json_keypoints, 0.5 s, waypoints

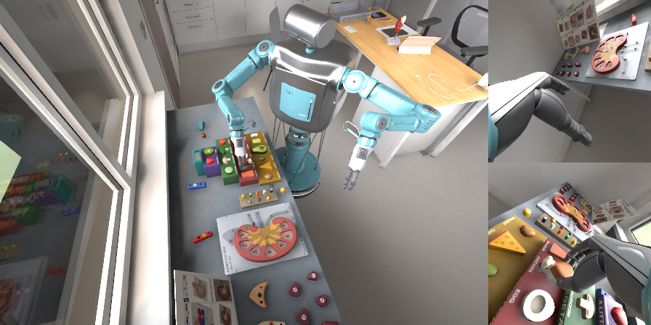R 556 -56 92, -1 0 -100, 76 65 0, 30, tips 15 23 124, 24 68 125, 7 69 125. L 459 406 243, 0 0 -100, -96 -26 0, 96, tips 15 12 123, 21 -106 124, 4 -106 125. Base. Camera 1118 420 1032, -47 -39 -79, -60 80 -4
{"right": {"points": [556.3, -56.2, 212.4, 536.4, -72.1, 92.5, 574.9, -39.4, 92.4], "thumb": [15.4, 22.6, 124.3], "index": [23.8, 67.6, 125.3], "middle": [6.6, 68.6, 125.4]}, "left": {"points": [458.6, 406.7, 362.8, 402.8, 391.0, 242.8, 514.7, 421.5, 242.8], "thumb": [15.2, 12.0, 123.1], "index": [21.2, -105.7, 124.2], "middle": [4.1, -106.2, 125.3]}, "base": [0.0, 0.0, 0.000]}

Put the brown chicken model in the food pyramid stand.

{"right": {"points": [556.6, -54.9, 193.1, 543.0, -66.4, 73.1, 570.7, -43.4, 73.2], "thumb": [15.3, 33.8, 122.1], "index": [23.1, 62.7, 124.2], "middle": [6.5, 62.7, 123.6]}, "left": {"points": [458.3, 406.4, 362.6, 402.6, 390.8, 242.6, 514.5, 421.2, 242.7]}, "base": [0.4, 0.5, 0.000]}
